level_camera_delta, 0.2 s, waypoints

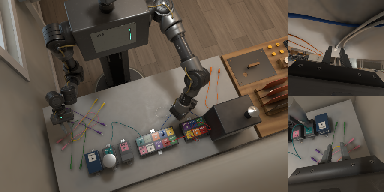R -390 1326 259, 21 76 -61, -95 0 -31, 26. L 335 1467 517, 35 70 62, -87 0 49, 26. Base. Camera 1489, 2 94 33, 100 -2 0

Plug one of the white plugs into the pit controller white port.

R501500500500500500500 L500504501500500500474 B500500500
